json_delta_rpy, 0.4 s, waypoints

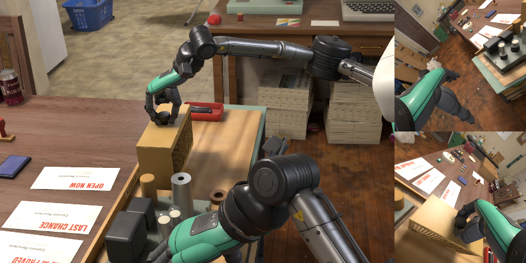R 718 -229 178, 0 1 -100, 100 2 0, 16, tips 15 31 124, 24 62 125, 6 61 125, -10 41 61, -21 40 56. L 492 311 246, 0 0 -100, -100 0 0, 96, tips 15 12 123, 21 -106 124, 4 -106 125, -13 -107 122, -28 -104 102. Base. Camera 364 740 749, 23 -83 -51, -97 -23 -6

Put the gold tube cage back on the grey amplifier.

{"right": {"position": {"x": -1.3, "y": 2.9, "z": 102.9}, "rotation": {"roll": -0.4, "pitch": -0.3, "yaw": -0.5}, "grip": 0.01, "thumb": {"thumb_x": 1.2, "thumb_y": 13.4, "thumb_z": -3.7}, "index": {"index_x": -1.3, "index_y": -7.5, "index_z": -2.0}, "middle": {"middle_x": -0.2, "middle_y": -5.8, "middle_z": -2.1}, "ring": {"ring_x": 0.1, "ring_y": 0.9, "ring_z": -3.9}, "little": {"little_x": 0.1, "little_y": -0.2, "little_z": -2.3}}, "left": {"position": {"x": -0.6, "y": -0.1, "z": -0.1}}, "base": {"forward": 0.2, "left": -0.2, "turn_left": 0.0}}
